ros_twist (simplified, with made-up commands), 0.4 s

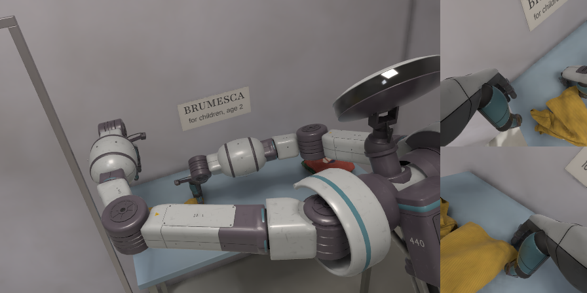R 805 308 22, -6 2 -100, 98 -18 -6, 53, tips 21 21 154, 30 95 155, 6 95 155. L 845 526 241, -14 5 -99, -96 24 15, 44, tips 21 -26 153, 30 -90 155, 6 -90 154. Base. Camera -385 609 1030, 80 -30 -53, -42 -90 -13

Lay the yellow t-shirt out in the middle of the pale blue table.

right_twist: {linear: {x: -0.011, y: 0.002, z: 0.000}, angular: {x: 0.00, y: 0.00, z: 0.00}}
right_gripper: {position: 0.038}
right_thumb: {thumb_x: -0.001, thumb_y: 0.014, thumb_z: 0.000}
right_index: {index_x: 0.000, index_y: -0.011, index_z: 0.000}
right_middle: {middle_x: 0.000, middle_y: -0.016, middle_z: 0.000}
left_twist: {linear: {x: 0.000, y: 0.000, z: 0.000}, angular: {x: 0.00, y: 0.00, z: 0.00}}
left_gripper: {position: 0.044}
left_thumb: {thumb_x: 0.000, thumb_y: 0.000, thumb_z: 0.000}
left_index: {index_x: 0.000, index_y: 0.000, index_z: 0.000}
left_middle: {middle_x: 0.000, middle_y: 0.000, middle_z: 0.000}
cmd_vel: {linear: {x: 0.000, y: 0.000}, angular: {z: 0.000}}
